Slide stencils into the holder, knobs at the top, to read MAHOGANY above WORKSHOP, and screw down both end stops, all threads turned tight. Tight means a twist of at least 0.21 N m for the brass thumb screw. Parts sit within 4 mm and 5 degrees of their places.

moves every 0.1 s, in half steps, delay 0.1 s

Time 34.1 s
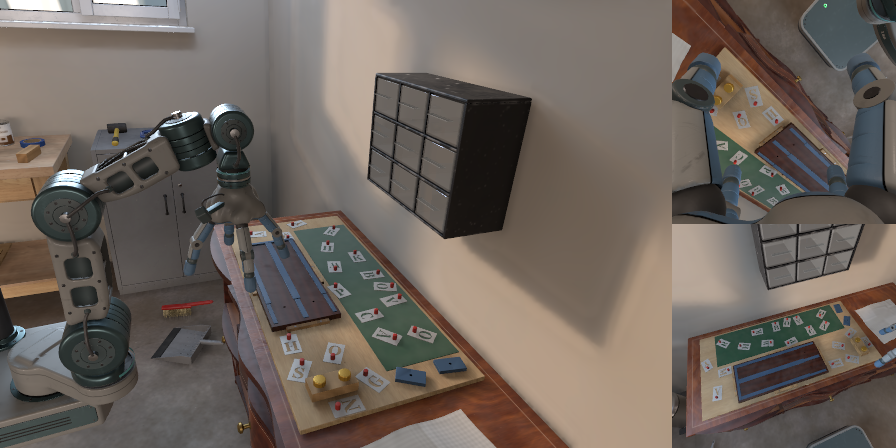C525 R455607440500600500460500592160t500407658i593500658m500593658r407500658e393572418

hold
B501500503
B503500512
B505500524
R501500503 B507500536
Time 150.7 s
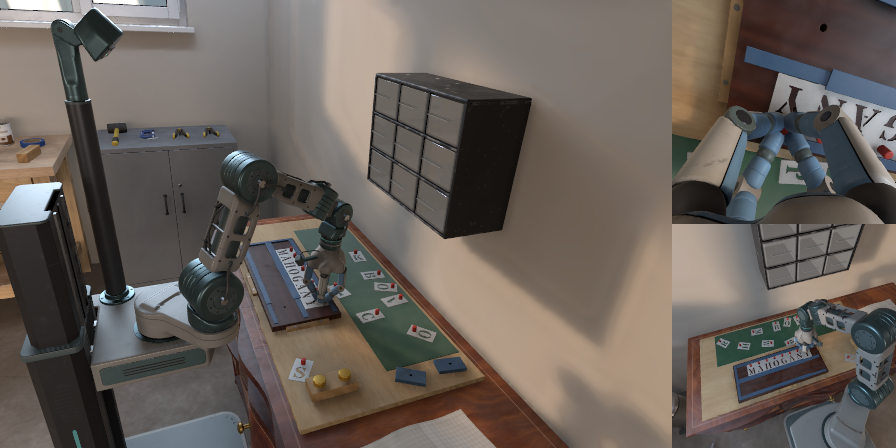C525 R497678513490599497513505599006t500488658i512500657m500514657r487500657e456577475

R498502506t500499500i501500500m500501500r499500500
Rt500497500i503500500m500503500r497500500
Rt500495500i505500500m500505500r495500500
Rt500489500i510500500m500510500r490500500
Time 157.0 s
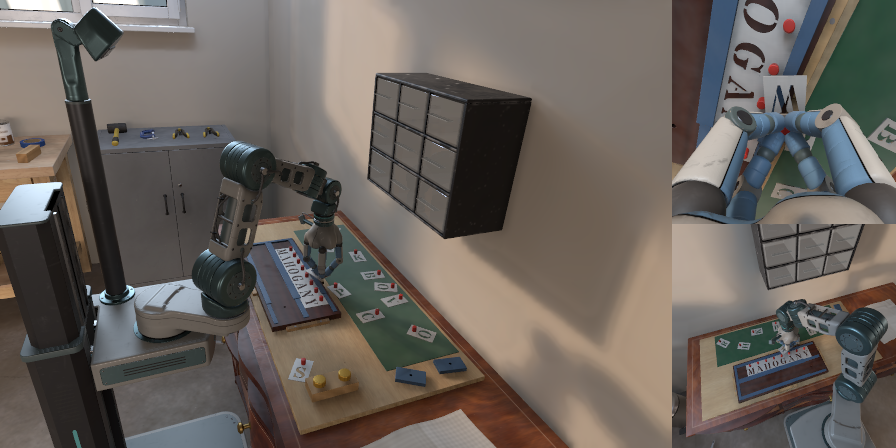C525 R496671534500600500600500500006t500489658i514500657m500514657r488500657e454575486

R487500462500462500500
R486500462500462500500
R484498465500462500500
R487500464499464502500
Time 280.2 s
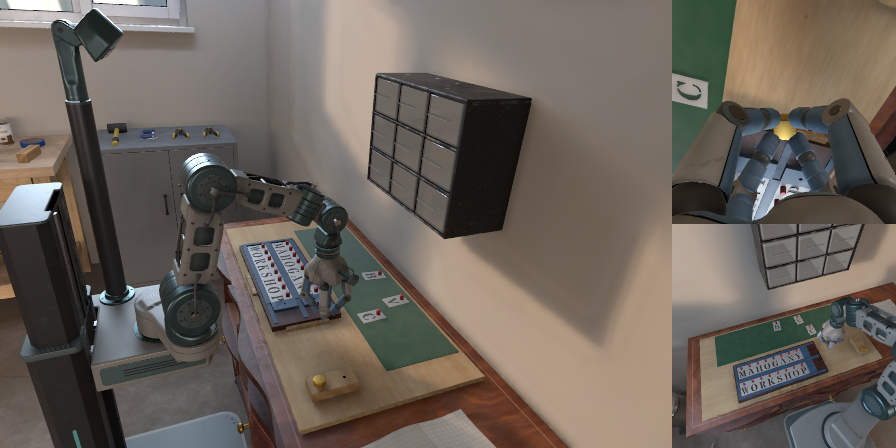C525 R499667485500600500400500508020t500482658i520500657m500521658r480500657e440573454

R477498581500470500500
R478500584500472500500
R478502580500476500500
R480504570502482501500
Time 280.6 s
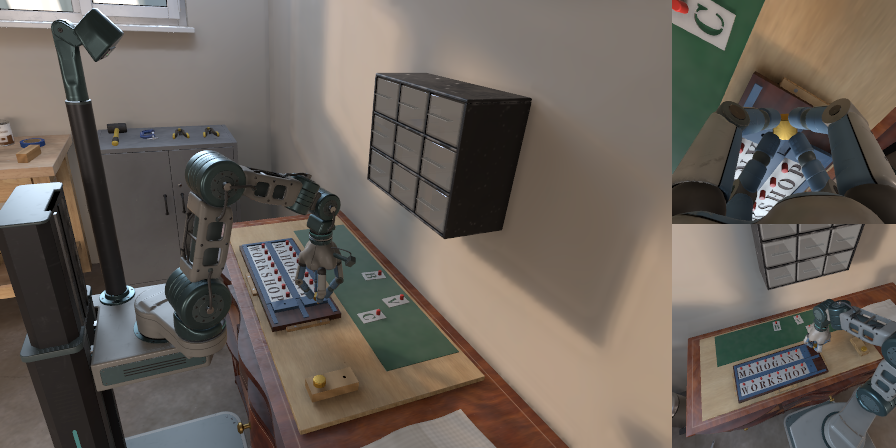C525 R495667502500600500401500486020t500482658i520500657m500521658r480500657e442573461

R487514549502490501500
R494522526
R497516507500498500500
hold
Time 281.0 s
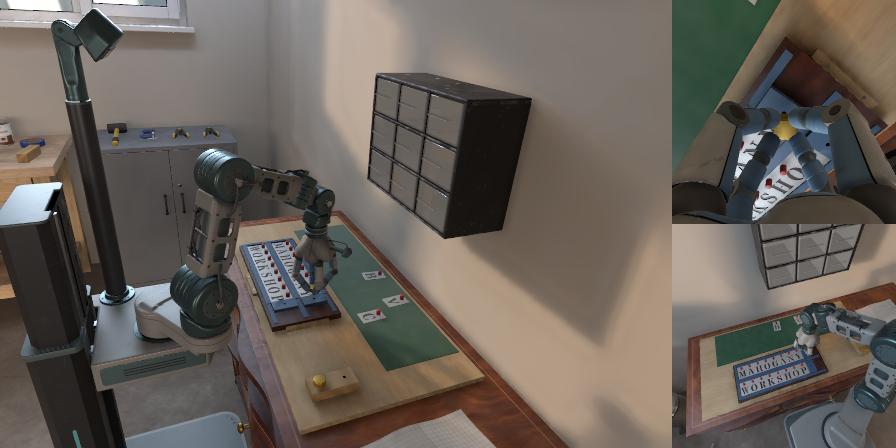C525 R492669513500600500403500477020t500482658i520500657m500521658r480500657e445574466

hold
hold
R502500501
R502504501
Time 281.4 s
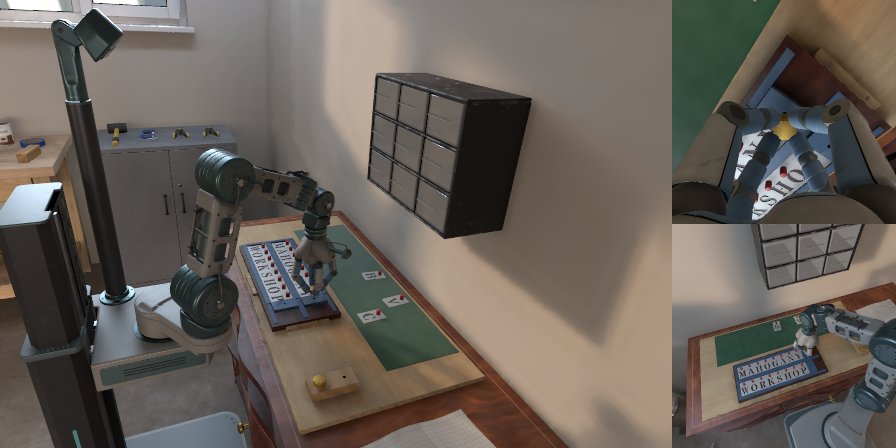C525 R492670513500600500403500476020t500482658i520500657m500521658r480500657e445574467

R502508501m499482491
R501510498
R501510498
R500510500
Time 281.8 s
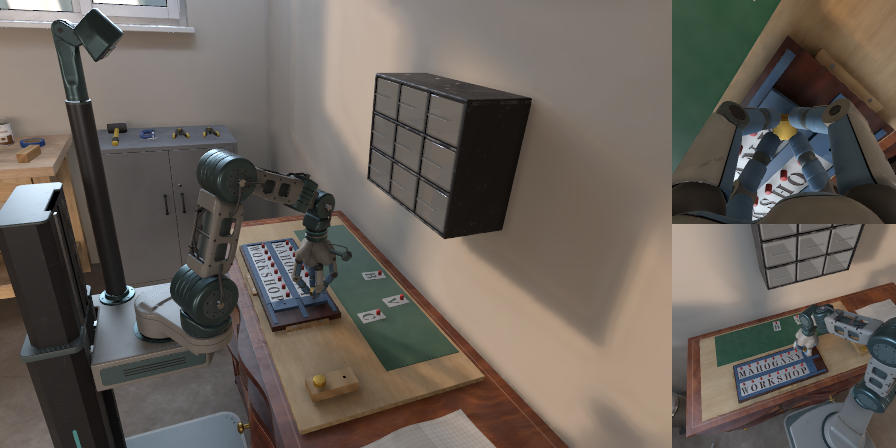C525 R492672513500600500403500476020t500482658i520500657m500521658r480500657e446574467

R500510500
R498510499
R498510499
R500510500
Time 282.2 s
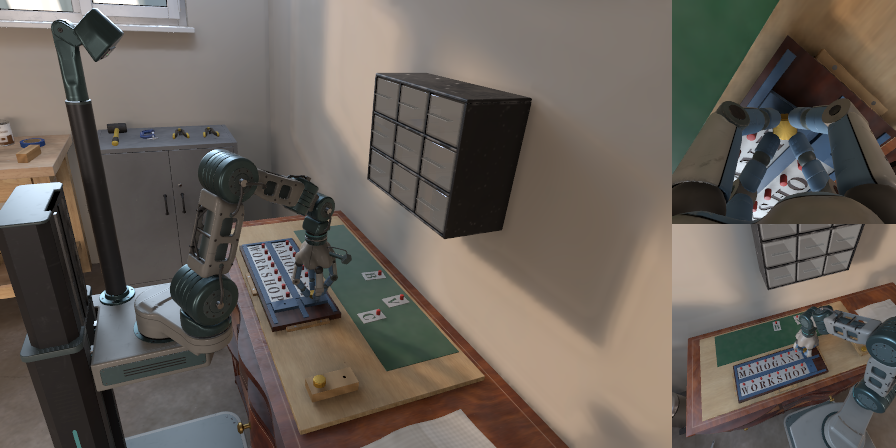C525 R492674513500600500403500476020t500482658i520500657m500521658r480500657e447574468

hold
R500504500
R500500500
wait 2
Ri487501494m499482491r515501493
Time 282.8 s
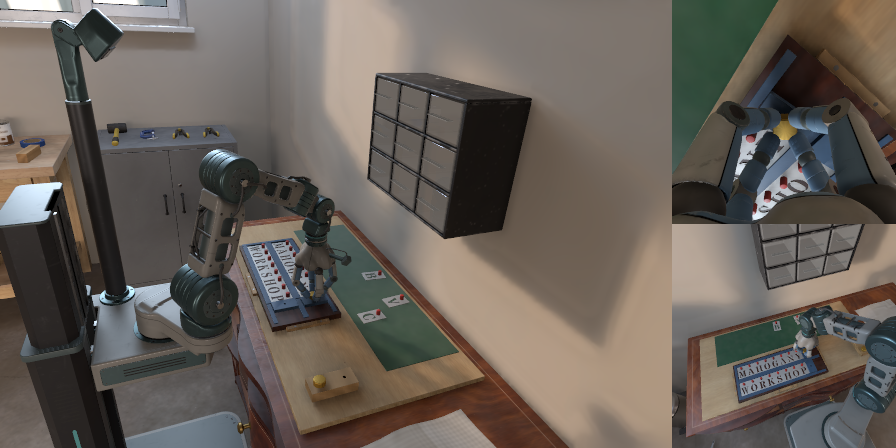C525 R492675513500600500403500476020t500482658i520500657m500521658r480500657e447575468

hold
Ri487501494m499482491r515501493
R500500500500512500500t500515492i481501490m499476487r521501489
R500500500500534500500t500516491i480501489m499475486r522501488
R500500500500562500500i480501489m499475485r522501488
R500500500500590500500i480501489m499475486r522501488
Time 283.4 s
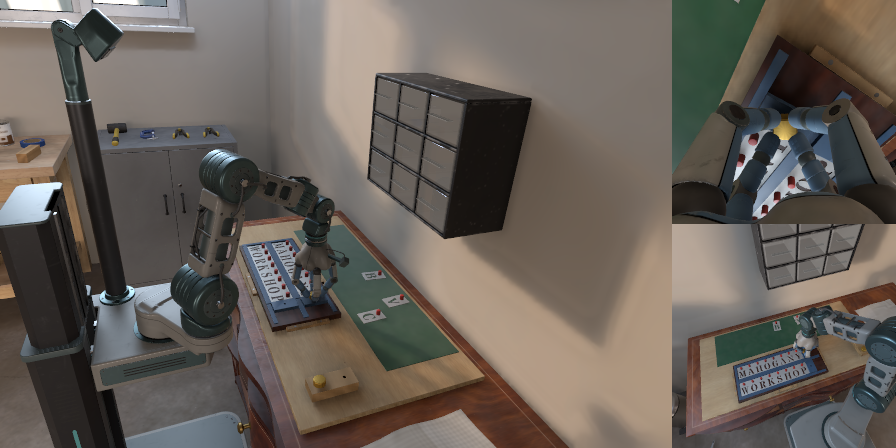C525 R492675513500600500400500493020t500482658i520500657m500521658r481500657e447575468

R500500500500606500500i480501489m499475486r522501488
R500500500500612500500i480501489m499475486r522501488
R499500502500612500500i480501489m499475486r522501488
R501500503500614500500i480501489m499475486r522501488
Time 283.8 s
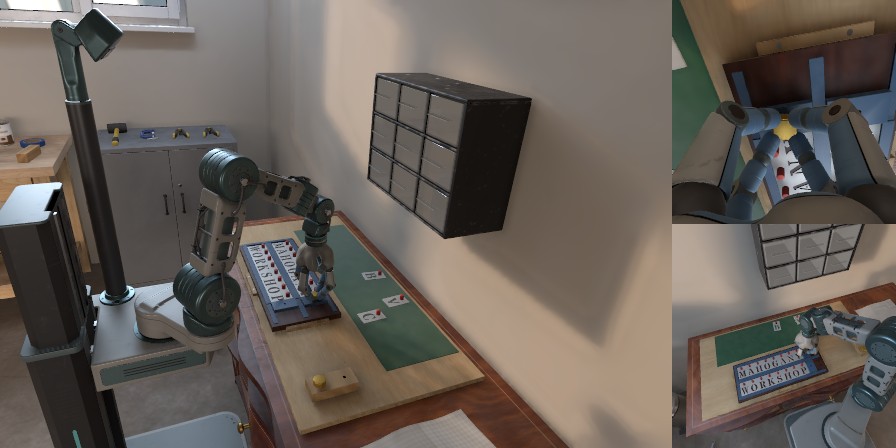C525 R492675512500600500423500564020t500482658i520500656m500521658r481500657e447574468

R501500503500614500500i480501489m499475486r522501488
R501500503500614500500t500516492i480501489m499475486r522501488
R501498503502612501500i480501489m499475486r522501488
R501498503502612501500i480501489m499475486r522501488
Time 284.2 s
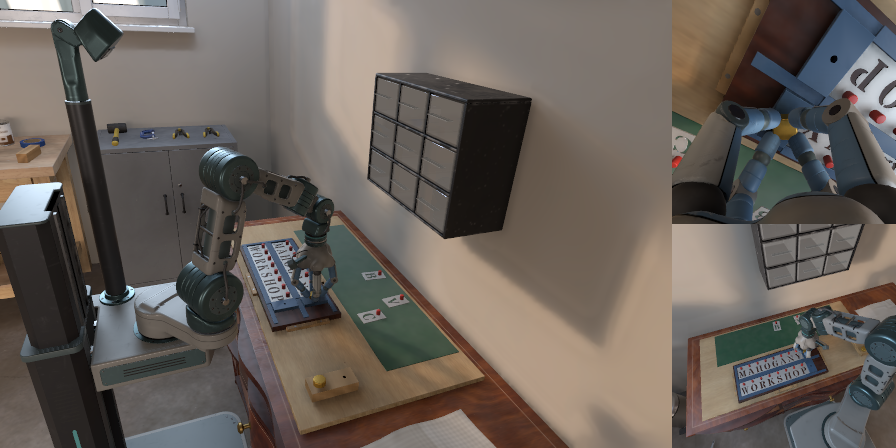C525 R492675512500600500495500600020t500482658i520500657m500521658r481500657e447574469

R503500503500614500500i480501489m499475486r522501488
R503500503500614500500i480501489m499475486r522501488e503504499
R503498503500614500500i480501489m499475486r522501488
R503498503501612498500i480501489m499475486r522501488
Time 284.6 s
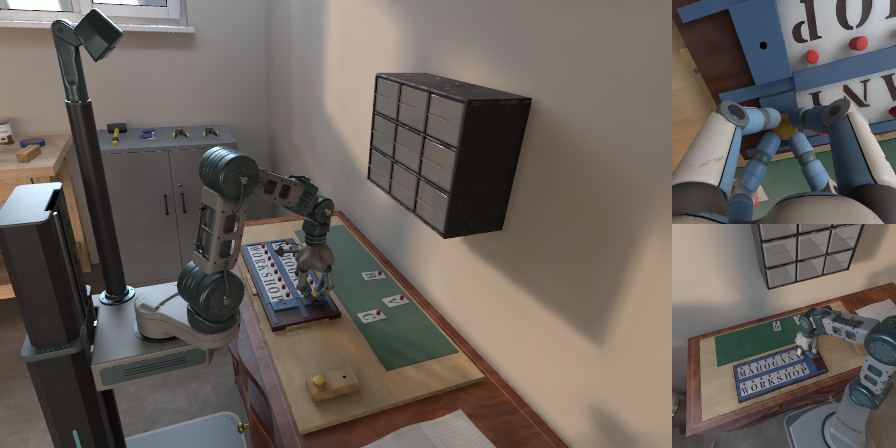C525 R491675512500600500570500572020t500482658i520500657m500521658r481500657e447573469

R503500503500612500500i480501489m499475486r522501488
R504498502503614499500i480501489m499475486r522501488
R504498502503614499500i480501489m499475486r522501488
R504498502500614500500i480501489m499475486r522501488
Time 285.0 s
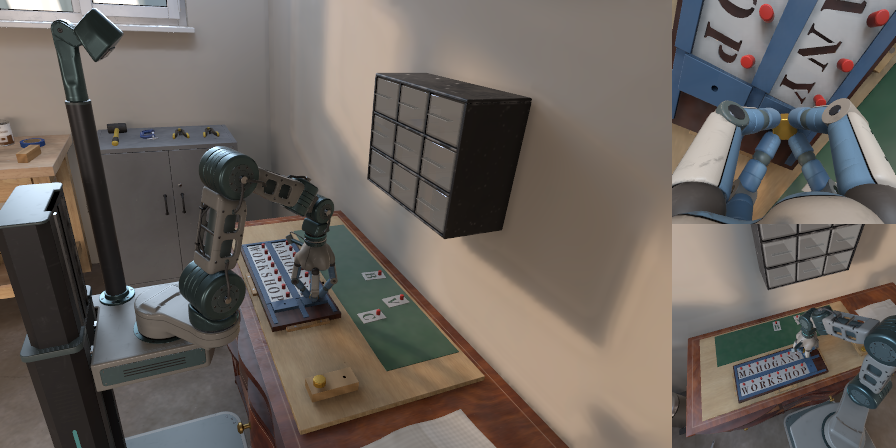C525 R491675513500600500600500498020t500482658i520500656m500521658r481500657e447573469

R504498502500614500500i480501490m498475486r522501488
R504498500500614500500i480501490m498475486r522501488
R504498500501614498500i480501490m498475486r522501488
R504498500501614498500i480501489m498475486r522501488e501500498
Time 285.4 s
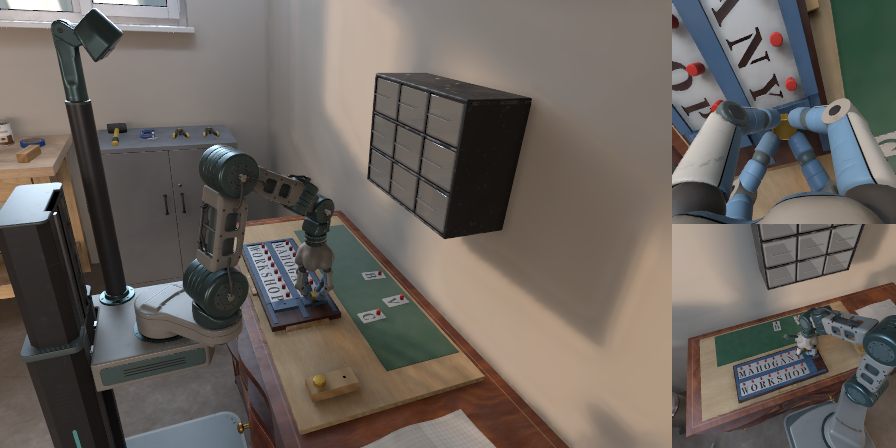C525 R491675513499600500566500425020t500482658i520500657m500521658r481500657e447573470

R504498500500614500500i480501489m498475486r522501488
R503498499500614500500i480501489m498475486r522501488
R503498499500606500500t500508496i490500495m499487493r512500494
R503498499501594498500t500499500i500500501m500499500r499500500
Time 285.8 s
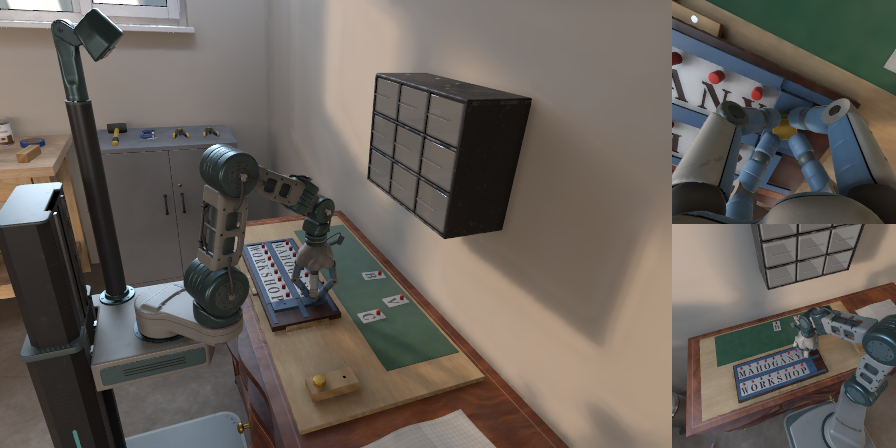C525 R492675513500600500490500400020t500482658i520500657m500521658r481500657e447573471

R503498499500568500500t500498500i502500500m500502500r498500500
Rt500496500i504500500m500504500r496500500
R500498500500486500500t500492499i508500499m500507499r493500499
R500498500500446500500t500492499i507500500r493500499
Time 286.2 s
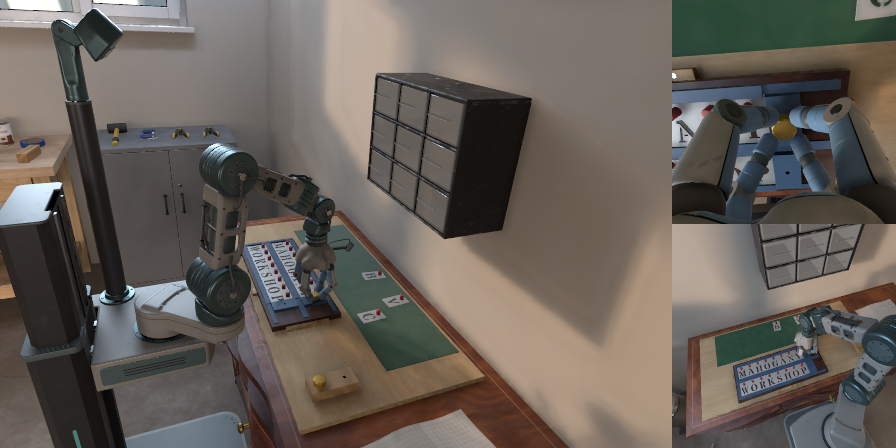C525 R492675513500600500454500411027t500478658i522500657m500524658r477500658e446572471

R500500500500414500500t500495500i503500501m500503500r496500500
R500500500500392500500t500499500i501500501r499500500
R500500500501382498500
R500500500501378498500r501500500
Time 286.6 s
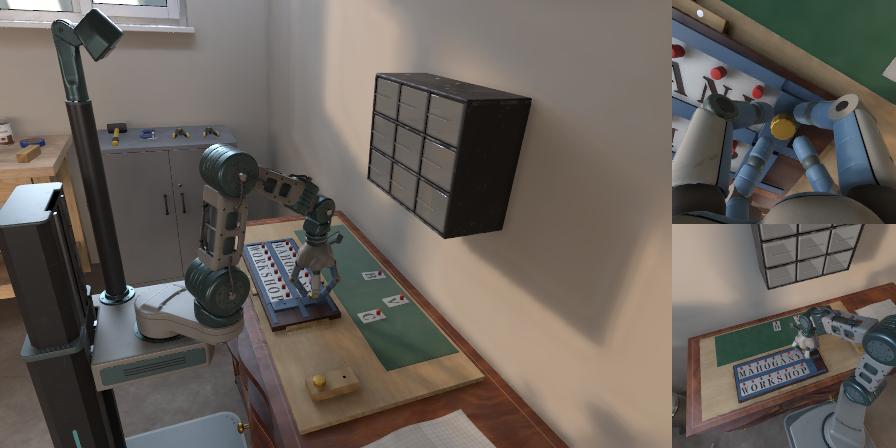C525 R492674513500600500518500402037t500472657i528500658m500528658r472500657e446572471

R500500500500378500500
R500500500500378500500m500499499
R500500500500376500500
R500500500500376500500
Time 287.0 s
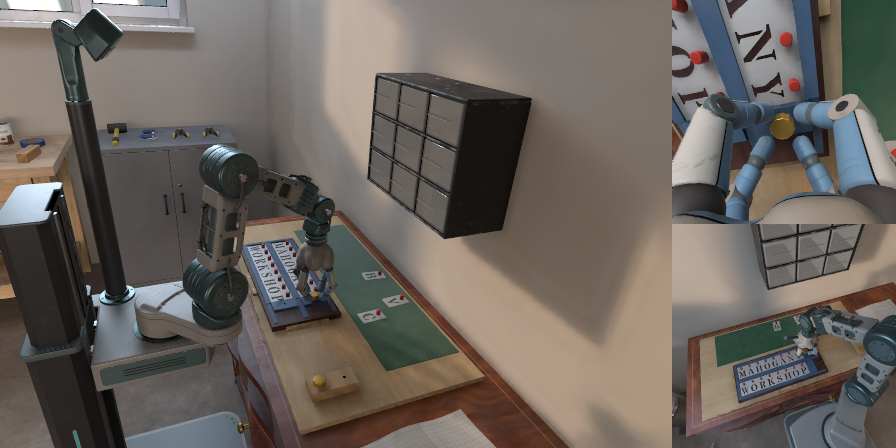C525 R492675513500600500588500452036t500472657i528500658m500528658r472500657e446573470

R500500500500378500500e503506493
R500500500500378500500
R499500497500378500500
R500500500500376500500
